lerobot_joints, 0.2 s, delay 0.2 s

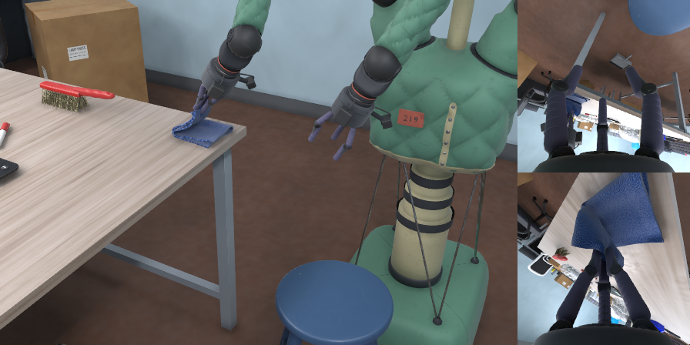R joints 30 9 48 85 -86 48 44, 408 -534 836, -5 -58 -81, 5 81 -58, 8. L joints -30 32 47 86 28 13 -27, 390 -185 807, 0 -45 -89, 50 77 -39, 71. Torso joints 199. Camera 1494 237 1417, -75 -42 -51, -48 88 0
{"right_j1.pos": 29.9, "right_j2.pos": 8.7, "right_j3.pos": 48.5, "right_j4.pos": 85.4, "right_j5.pos": -86.4, "right_j6.pos": 47.8, "right_j7.pos": 44.0, "right_grip.pos": 8, "left_j1.pos": -30.5, "left_j2.pos": 31.6, "left_j3.pos": 47.2, "left_j4.pos": 86.2, "left_j5.pos": 28.0, "left_j6.pos": 12.9, "left_j7.pos": -26.9, "left_grip.pos": 70, "t1.pos": 199.3}

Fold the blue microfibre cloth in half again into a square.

{"right_j1.pos": 23.7, "right_j2.pos": 16.7, "right_j3.pos": 55.5, "right_j4.pos": 81.6, "right_j5.pos": -98.2, "right_j6.pos": 61.5, "right_j7.pos": 63.5, "right_grip.pos": 30, "left_j1.pos": -30.5, "left_j2.pos": 31.6, "left_j3.pos": 47.3, "left_j4.pos": 86.2, "left_j5.pos": 28.0, "left_j6.pos": 12.8, "left_j7.pos": -26.9, "left_grip.pos": 70, "t1.pos": 199.5}
